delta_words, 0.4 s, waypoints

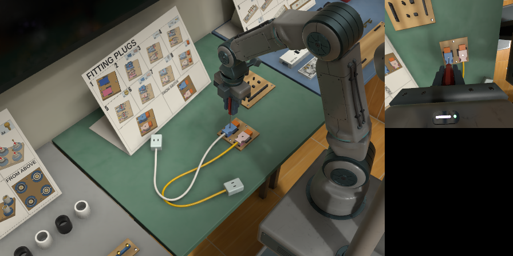R 93 1053 978, 0 100 0, 65 -1 -76, 20. Base. Camera 1932, -2 76 65, 100 2 0

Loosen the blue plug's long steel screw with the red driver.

R left 1 down 2 cw 50 close 6 B500500500
